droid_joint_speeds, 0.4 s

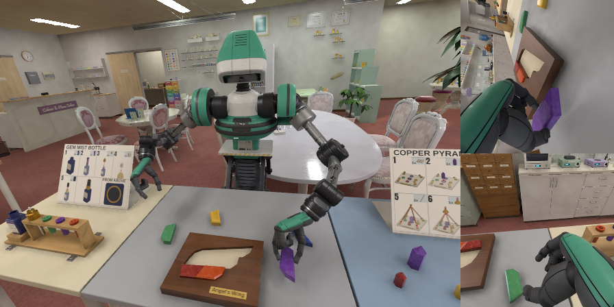R joints -8 51 13 126 50 -61 59, 467 -291 165, 24 53 -81, 91 -41 0, 29, tips 15 17 124, 15 77 126, 6 44 74, -10 40 66, -22 40 59. L joints 39 39 -33 80 82 -60 -95, 593 205 61, 56 -3 -83, 6 100 1, 20, tips 15 -22 124, 15 -71 125, 6 -45 63, -10 -42 56, -22 -41 51. Torso joints 325. Base. Camera 1053 173 579, -90 -23 -38, -22 97 -7

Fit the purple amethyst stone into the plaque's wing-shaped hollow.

[0.00, 0.00, 0.00, 0.00, 0.00, 0.00, 0.00, 0.70, 0.000, 0.000, 0.000, 0.000, 0.000, 0.000, 0.000, 0.000, 0.000, 0.000, 0.000, 0.000, 0.000, 0.000, 0.000, -0.14, -0.01, -0.12, 0.47, -0.93, 0.32, 1.33, 0.94, 0.000, 0.000, 0.000, 0.000, 0.000, 0.000, 0.000, 0.000, 0.000, 0.000, 0.000, 0.000, 0.000, 0.000, 0.000, 0.000, 0.000, 0.000, 0.000]
